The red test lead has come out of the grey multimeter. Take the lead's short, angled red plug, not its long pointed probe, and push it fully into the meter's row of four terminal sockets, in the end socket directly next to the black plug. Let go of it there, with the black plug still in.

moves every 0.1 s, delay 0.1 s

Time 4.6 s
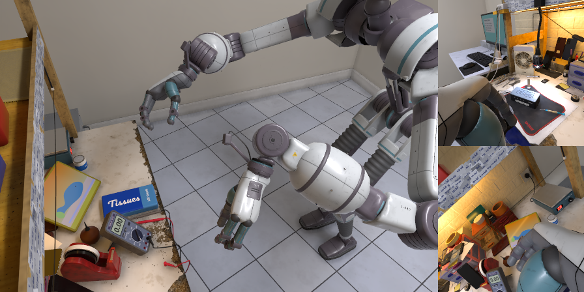C542 R453661457498545411408533519057t521519653i530596654m506597654e512671602 L498685378459591493500507600029t522468653i530420654m506417654e627678377

R464537478498505490500 L459523514500508488500t501489498i500506499m500503499e457500517
R463536478498504490500 L459524515500508487500t500499500i500499500m500500501e456498518
R463537478498504490500 L459524515500508487500t499500500m500500501e456497519
R464536478498504490500 L459524515501509488500t499504501m500499500e457495520
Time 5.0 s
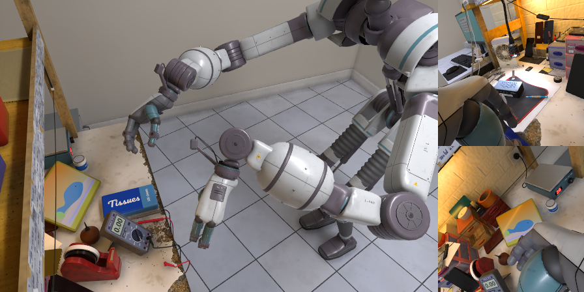C542 R439676448500542409415547522059t521519653i530597654m506598654e512675590 L483694384476597498513506599023t522464652i530421654m506418655e609678384

R467533479498504491500 L461522514500508489500
R470530482498504492500 L466520512500507490500
R475525484499504493500 L471517510500506492500
R478521487499503494500 L475514508500505493500
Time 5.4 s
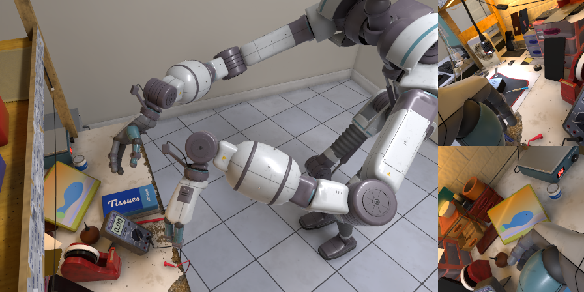C542 R426690440501539408422558524059t521519653i530597654m506598654e512676577 L469703390492600500524502597027t521466653i530418655m506418654e592676392

R483516489499503495500 L480512507500504494500
R486513492499502496500 L485509506500503496500
R492506495 L492506503500502498500
R496501498500501500500
